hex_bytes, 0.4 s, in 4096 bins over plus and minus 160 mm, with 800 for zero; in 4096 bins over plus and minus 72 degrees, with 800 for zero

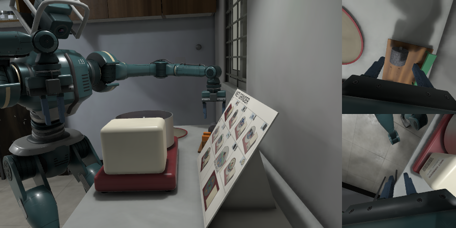R -331 150 719, 0 100 1, 80 -1 60, 26. L 195 278 1235, 0 100 -2, 97 -1 -23, 75. Base. Camera 379, -1 20 98, 100 5 0

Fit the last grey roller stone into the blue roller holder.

800800800800800800C317F980682480080080050B800800800
